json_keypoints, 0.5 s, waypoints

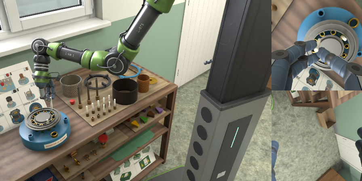R 212 -215 226, 55 3 -84, 84 5 55, 126, tips 0 -75 146, 12 74 147, -12 74 147. L 364 635 207, 4 -10 -99, -82 57 -9, 0, tips 0 8 144, 12 -8 147, -12 -3 144. Base. Camera -645 700 909, 73 -38 -57, -43 -90 3
{"right": {"points": [146.8, -218.0, 326.9, 151.2, -218.1, 186.5, 273.4, -211.3, 266.3], "thumb": [0.0, -74.9, 145.6], "index": [11.5, 73.7, 146.7], "middle": [-11.5, 73.7, 146.7]}, "left": {"points": [359.3, 647.1, 326.6, 355.6, 640.6, 206.4, 372.0, 629.3, 208.2], "thumb": [0.0, 8.2, 144.3], "index": [11.5, -8.4, 146.9], "middle": [-11.5, -2.6, 144.4]}, "base": [0.0, 0.0, 0.000]}

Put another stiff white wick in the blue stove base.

{"right": {"points": [146.4, -217.9, 327.0, 150.7, -218.0, 186.6, 272.9, -211.2, 266.4], "index": [11.5, 73.6, 146.8], "middle": [-11.5, 73.6, 146.8]}, "left": {"points": [300.9, 711.4, 301.9, 299.1, 705.0, 181.7, 318.3, 700.0, 183.3], "thumb": [0.0, 2.5, 142.4], "index": [11.5, 0.5, 143.0], "middle": [-11.5, -2.2, 144.4]}, "base": [0.1, 0.1, 0.000]}
